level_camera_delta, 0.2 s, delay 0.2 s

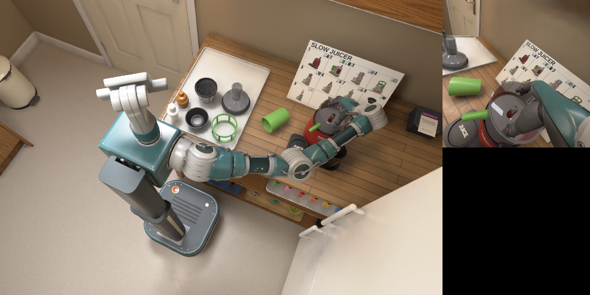R 468 1138 622, -24 97 1, -2 -1 100, 87, tips 16 1 127, 24 103 125, 8 104 126, -9 40 66, -21 39 60. Base. Camera 2151, 0 92 39, 100 0 0

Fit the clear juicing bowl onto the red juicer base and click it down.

R500496500496501501509t506458480i500499500m491525489r500501500l501500500 B500500500
